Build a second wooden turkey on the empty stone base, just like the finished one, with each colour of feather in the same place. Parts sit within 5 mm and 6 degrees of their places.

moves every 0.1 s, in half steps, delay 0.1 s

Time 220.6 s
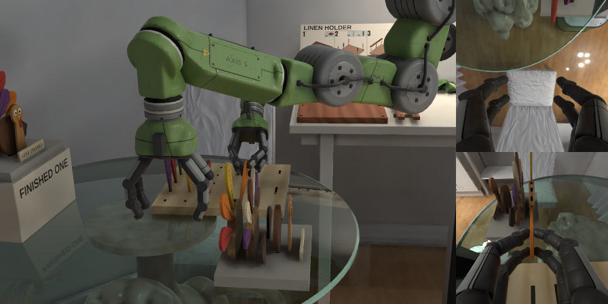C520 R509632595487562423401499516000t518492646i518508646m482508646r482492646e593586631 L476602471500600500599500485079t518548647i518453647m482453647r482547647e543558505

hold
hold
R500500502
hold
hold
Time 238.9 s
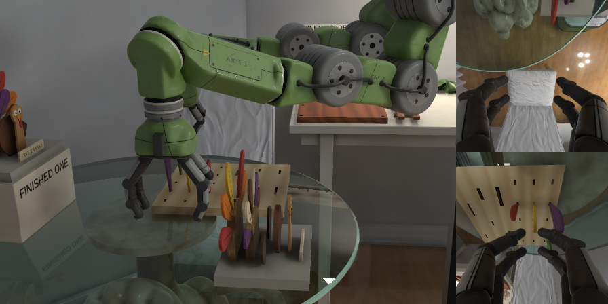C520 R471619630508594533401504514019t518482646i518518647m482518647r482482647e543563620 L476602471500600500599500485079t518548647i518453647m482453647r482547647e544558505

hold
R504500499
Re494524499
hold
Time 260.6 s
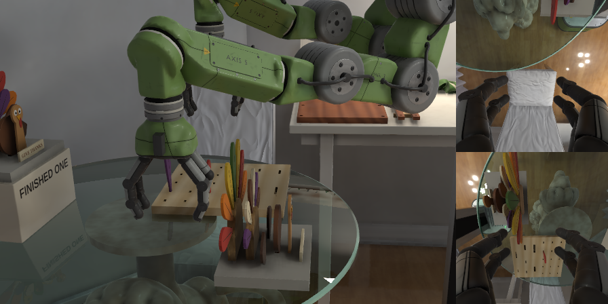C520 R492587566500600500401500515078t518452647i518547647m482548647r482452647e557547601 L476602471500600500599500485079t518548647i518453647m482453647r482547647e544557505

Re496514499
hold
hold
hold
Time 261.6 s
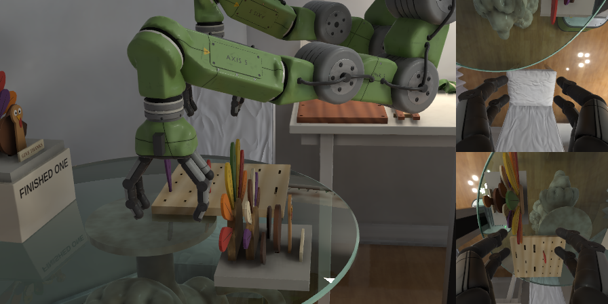C520 R492587566500600500401500515078t518452647i518547647m482548647r482452647e557548601 L476602471500600500599500485079t518548647i518453647m482453647r482547647e544557505

done
